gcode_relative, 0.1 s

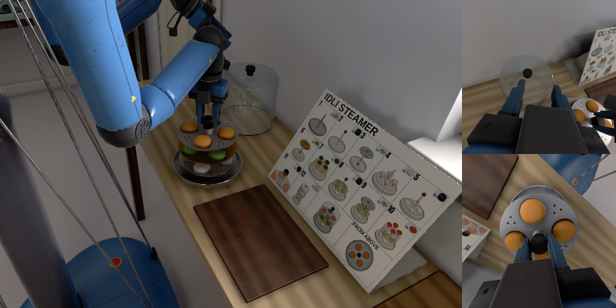R 390 -3 165, 0 0 -100, -72 69 0, 33. L 532 181 303, 66 -38 -65, -50 -87 0, 52. Base. Camera 16 -785 744, 39 68 -63, 88 -47 5

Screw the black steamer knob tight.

T1 G91 G1 X0.0 Y0.0 Z0.0 A0.0 B0.0 C0.0 S47.8
